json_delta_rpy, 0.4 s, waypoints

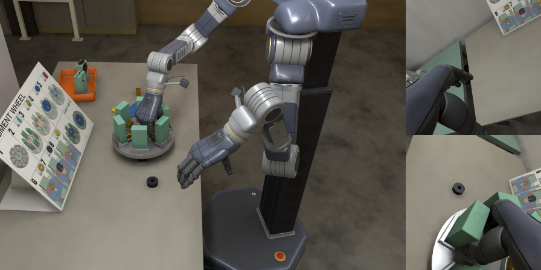R 415 16 83, -11 0 -99, 62 78 -7, 13, tips 16 28 125, 16 67 125, 6 45 63, -10 43 56, -22 42 51. L 341 420 274, 0 0 -100, -100 0 0, 96, tips 15 12 123, 21 -106 124, 4 -106 125, -13 -107 122, -28 -104 102. Base. Camera 527 1099 987, -19 -74 -64, -98 22 4

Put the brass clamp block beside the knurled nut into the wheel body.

{"right": {"position": {"x": -0.1, "y": 0.0, "z": 0.1}, "grip": 0.23, "thumb": {"thumb_x": -1.1, "thumb_y": -6.2, "thumb_z": 0.0}, "index": {"index_x": -1.0, "index_y": 4.6, "index_z": 0.0}, "middle": {"middle_x": 0.0, "middle_y": -0.4, "middle_z": 7.2}, "ring": {"ring_x": 0.1, "ring_y": -1.6, "ring_z": 5.8}, "little": {"little_x": 1.0, "little_y": -2.4, "little_z": 5.9}}, "left": {"position": {"x": -0.3, "y": -0.2, "z": 0.3}}, "base": {"forward": 0.0, "left": -0.1, "turn_left": 0.0}}
